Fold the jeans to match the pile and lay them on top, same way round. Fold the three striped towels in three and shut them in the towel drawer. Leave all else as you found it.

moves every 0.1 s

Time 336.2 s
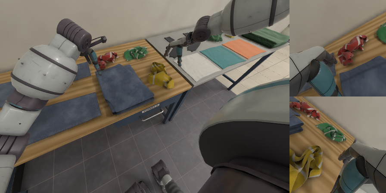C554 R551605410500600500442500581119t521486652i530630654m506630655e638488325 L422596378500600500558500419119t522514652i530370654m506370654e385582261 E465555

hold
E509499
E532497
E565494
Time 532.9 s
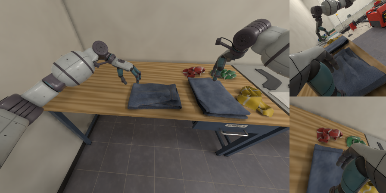C543 R609583385490598483550520584067t521515653i529602655m506602654e656538269 L477595388525597498403525507068t521486653i530398654m506398654e375575307 E505545

R462505500500517500500 L502502499
R464506500500516499500 L502503499500500501500
R465507500500516499500e484501524 L502503499
R465507500500516499500e483500524 L502503499
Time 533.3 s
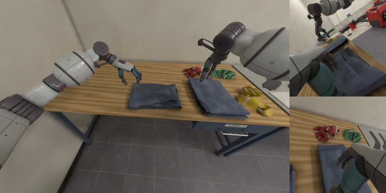C543 R593586385487598487570519569068t521514653i529602655m506602654e650540278 L477596388524597498403524507068t521486653i530398654m506398654e375575307 E505545

R467507499500516499500 L501504498
R468508499500516500500 L501504498
R469509498500516500500 L502505499501500501500
R471509498500516499500e480504523 L502505499
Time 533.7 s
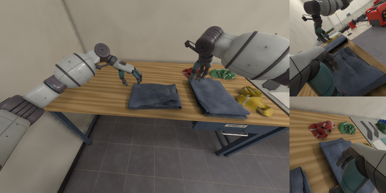C543 R580589385484598491584518551068t521514653i529602655m506602654e642542288 L478599387523597498403523508068t521486653i530398654m506398654e376576307 E505545

R472510498500517499500e480496523 L502505499
R473510497500517499500e481491521 L502505498500500501500
R474512497499516500500e481489520 L502506498
R475514497499516500500e481490519 L502507498500500501500e500498500
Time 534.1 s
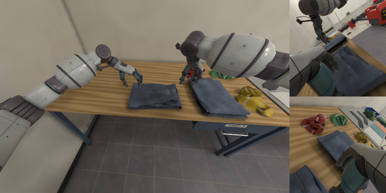C543 R569594384483598495594517528068t521514653i529602655m506602654e635539297 L479601386522598498403522508068t521486653i530398654m506398654e376576307 E505545

R477518497499516500500e482489517 L503512498500500502500
R478520497500516500500e481485517 L503513499501500502500
R480524496500517500500e480485517 L503518498500500502500
R481523496500516500500e481487515 L502517498500500502500
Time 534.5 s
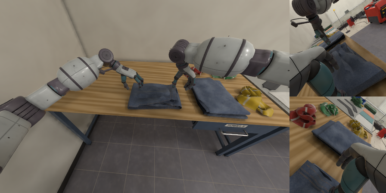C543 R560602382483598499598517507068t521514653i529602655m506602654e626534304 L480606386519598499402519508068t521486653i530398654m506398654e376577306 E505545

R485520497499513500500e484495512 L502515498
R490515498499509500500e488502509 L502510499501500501500
R495509498499505500500 L501506499
hold
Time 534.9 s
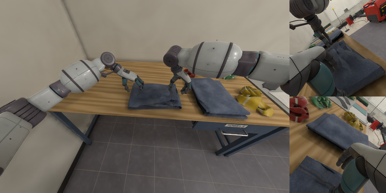C543 R556609381483599501598517493068t521514653i529602655m506602654e621534308 L480611385518598499402518508068t521486653i530398654m506398654e376579306 E505545

R501499500
hold
hold
R500503500 L500503501
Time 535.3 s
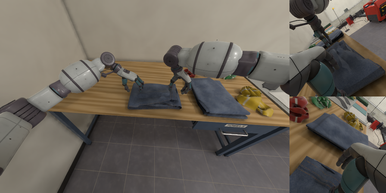C543 R556609381483599501598517493068t521514653i529602655m506602654e621534308 L480611385518598499402518508068t521486653i530398654m506398654e376579306 E505545

R500506500 L499505500
R501510500 L499508500
R501512500501500500500 L498509500499500500500
R502513500 L498510500
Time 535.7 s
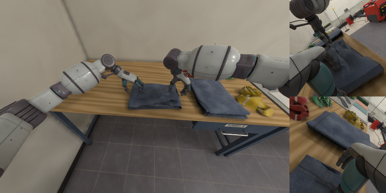C543 R556613381483599502598517493068t521514653i529602655m506602654e621536308 L480615385518598498402518508068t521486653i530398654m506398654e376580305 E505545

R502513500 L498510500
R501514500 L498511500
R501514500 L498511500
R501511500 L498509500500500501500
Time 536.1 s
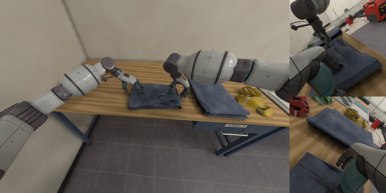C543 R557619381483599502598517493068t521513653i529602655m506602654e621539308 L479619385518598498402518508068t521486653i530397654m506398654e377582305 E505545

R501507500 L498506501
R501504500
Li500501501
hold
Rt501501500
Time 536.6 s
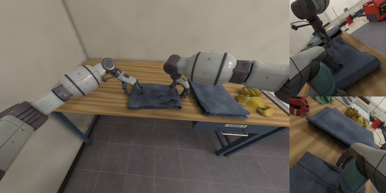C543 R557620381483598502598517493069t521513653i529602655m506602654e622540307 L478620386517599498402517508069t521486653i530397655m506398654e377582304 E505545

Rt501502500 L500501500
R500502500 L500502500
R500503500 L500503500i500502500
R500503501 L500503500
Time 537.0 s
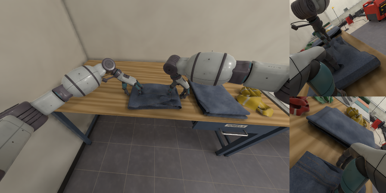C543 R557621381483598502598517493069t522513653i529602655m506602654e622540307 L479621386517599498402517508069t521486653i530397655m506398654e377582304 E505545

R500503501 L500503500i501502499
L500503500
R500502500 L500503500
R500503500t500503500 L500503500i500502500
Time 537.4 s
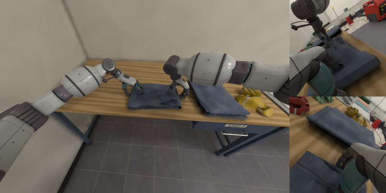C543 R557621381483598502598518493069t522513653i529602655m506602654e621541308 L479621386517598498402517507069t521486653i530397654m506398654e377583304 E505545

hold
R500503500 L500504500
Lt501500500
R501503500500500500500
R501503500 L500505500
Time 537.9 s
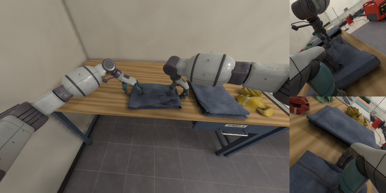C543 R557622381482598502598518493069t522513653i529602655m506602654e622541308 L479621386517599498402517507069t521486653i530397654m506398654e377583305 E505545

Li500503500
hold
Rt499504500
hold
Ri501501500
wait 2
R500503501t499504500i500497500m500497500 Lt501497500i500504500m500503500
R499503501t500506500i500495500m500495500 L501505500t500495500i500506500m500505500
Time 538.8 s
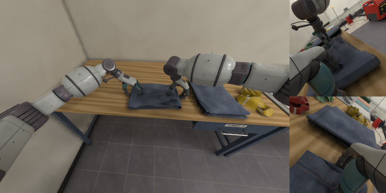C543 R557622382482598502598518493067t521513653i530601655m506601655e622542308 L479621386517599499402517508068t521486653i530398654m506399654e377583305 E505545

R498503501t500505500m500495500 Li500505500
Rt500505500i500495500m500495500 L502505500t500495500i500505500m500505500
R498503500t500505500i500495500m500495500 L502505500t500496500i500505500m500505500
R498503500i500495500m500495500 L502505500t500496500i500505500m500505500
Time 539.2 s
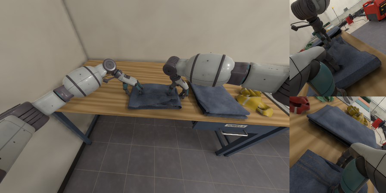C543 R556622381482598502598518493059t522516653i530595655m506595655e621542308 L480621386517599498402517508059t521482653i530401655m506403655e377583305 E505545

R498504501i500495500m500495500 L502505500t500496500i500505500m500505500
R498504501t499505500i500495500m500495500 L502505500t500496500i500505500m500505500
R497504501i500495500m500495500 L502505500t500496500i500505500m500505500
R497504500t500506500i500495500m500495500 Lt500496500i500505500m500505500
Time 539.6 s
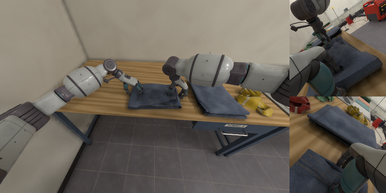C543 R555622382482598502598518493052t522518653i530590655m506590655e621542308 L480621386517598498402518508053t521479653i530405655m506407655e378583305 E505545

R497504500t500506500i500495500m500495500 L501506500t500496500i500505500m500506500
R497504501t500506500i500494500m500495500 L502506500t500496500i500505500m500506500
R497505501t500506500i500494500m500494500 L502506500t500495500i500505500m500506500
R497505501t500506500i500494500m500494500 L502506500t500495500i500505500m500507499
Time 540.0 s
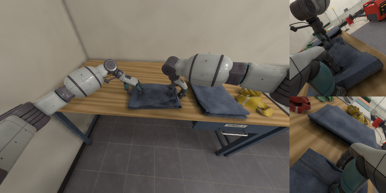C543 R554623382482598502598519493043t522521654i530584655m506584655e620542309 L481621386518598499402518508046t521476653i529408655m506411655e378584305 E505545

R496504500t500502500i500493500m500494500 Lt500495500i500506500m500502499
R496505500i500493499m500494499 L501506500t500495500
R496505501i500492499m500493499 L502506501t500495500i500506500
R496504501i500493499m500493499 L502506501t500494500i501502500
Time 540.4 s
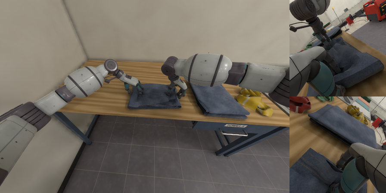C543 R554622382482598502598519493038t522521654i530578655m506579655e620543309 L482621386518598499402518508040t521472654i529412655m506413654e379584306 E505545

R496504501i500494500 L502506500t500494499
R496505501i500494500m500494500 L502506500t500494499
R495505501i500493499m500494499 L503506500t500494500
R495504501i500491499m500498499 Lt500496500
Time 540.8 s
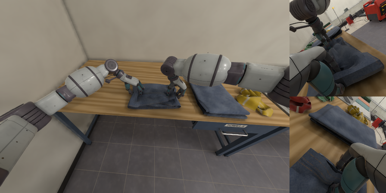C543 R553623382482598502598518493035t521520654i530574656m506576656e619543309 L483621386518598498402518507034t521467654i530413655m506413654e379584306 E505545

Rt501514498i499491497m500495497 L503506500t500496500
Rt502526495i499485494m500491496 Lt500495500
Rt503535492i499480491m500488495 L502505500
R498505500t503532492 Lt500494500
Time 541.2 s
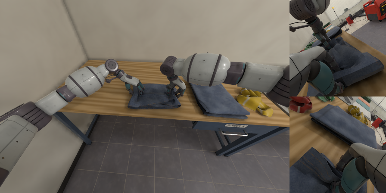C543 R552622382481598502598519493018t521528653i530565652m506569652e619543310 L483621385518598499402518507032t521465654i530413655m506413654e379584306 E505545

Rt503530492i499486494m500493497 Lt500494500
Ri499486494m500493498 Lt500493500
R501505501t503529492i500485494 Lt500493499
Rt503531492i500484494m501492498 Lt500492499
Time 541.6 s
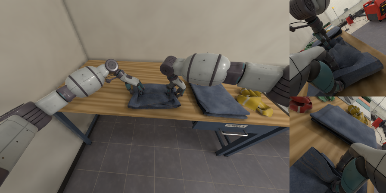C543 R552622382481598502598519493017t522529653i530565653m505567652e619543310 L483621385518598498402518507028t521461654i530412655m506413654e379584306 E505545

R501505500i500483494m501492498 Lt501492498i500505499m500501500
Rt503532491m501491497 Lt502482494i500512497m500505499
Rt503533491i499482493m500490497 Lt503473489i500518495m500508498
Ri497482493 Lt503472489i500519495m500509498
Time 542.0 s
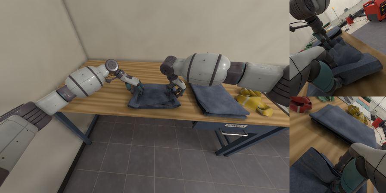C543 R552622382481598502598519493016t522528653i531563654m506566653e619543310 L484621385518598498402518508011t522448650i530418653m506416653e379584306 E505545

Rt503534490m501490496
Rt503536490i498481492m501490496 Lt503482493
Ri497481492 Lt503482492
Lt503481492
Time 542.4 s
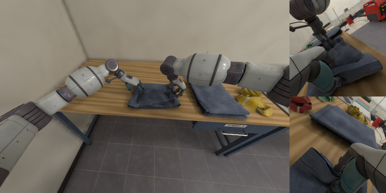C543 R552622382481598502598519493015t522528654i532562654m506565654e619543310 L484621385518598499402518508009t522447650i530418654m506417653e379584306 E505545

R500505501t503537490i496481492m501490496 Li499516496m500506498
R500503501499500499500t503538489i497480491m501489495 L500504501500500500500
R500500500499500500500 L500501501
R501497500t504537489i496480491m501489495 L500497501500500499500i500517495m501507498
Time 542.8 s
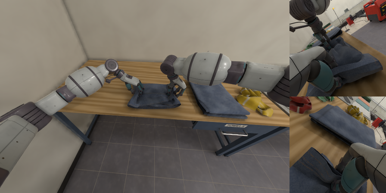C543 R552621382481598502598519492012t520530654i530562655m505564654e619542310 L484621385519598499402519507009t522447650i529418654m505417653e379584306 E505545

R501494500499500501500t504537489m501489495 L500494501500500498500t503480492
R501491500499500502500m501489495 L499492501500500497500
R502489500500500503500t504537489m501488495 L499490500499500497500
R502488500500500504500 L499489500499500496500i500517495m500507498
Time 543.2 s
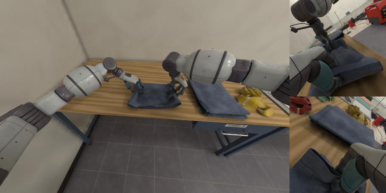C543 R552618382478598501597522492011t520531654i529561654m505562654e621541308 L484617385523597498403523507008t522447651i530419654m506418653e379584305 E505545

R502488500500500504500t505538488 L499490500500500496500t503480491
R502488500501500504500 L499490500500500496500
R501488499501500505500 L499489500500500495500
R501488499500500505500e508494494 L498488500500500495500
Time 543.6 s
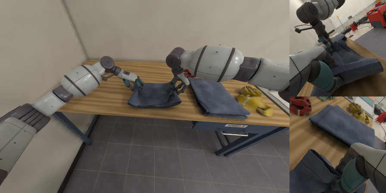C543 R552612381471596502595529492011t520531654i529561654m505562655e624540306 L484613385530595498405530507008t522447651i530419654m506418654e378585304 E505545

R502488500500500505500t505539488 L498487500499501496500
R502488500500500505500 L498487500499501496500
R502489500500500504500 L499489500500500496500
R501491500501500503500 L498491500500500496500
